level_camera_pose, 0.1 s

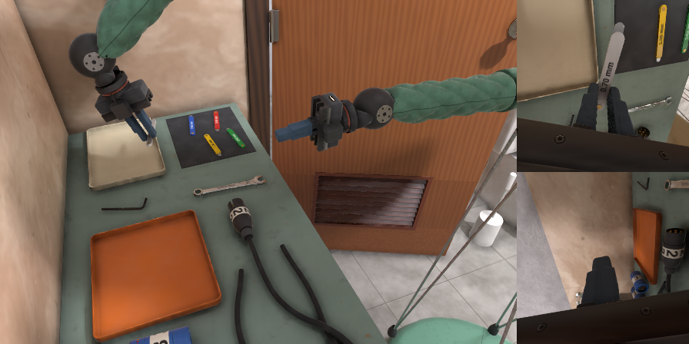R 36 440 647, -94 7 -33, 3 99 11, 0. L -274 506 762, 32 95 5, 94 -33 5, 13. Camera 612, -2 64 77, 100 3 0
R509610412406507467503599511000 L432627440532595505594467505013

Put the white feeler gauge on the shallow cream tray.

L422632446515599503599485505009
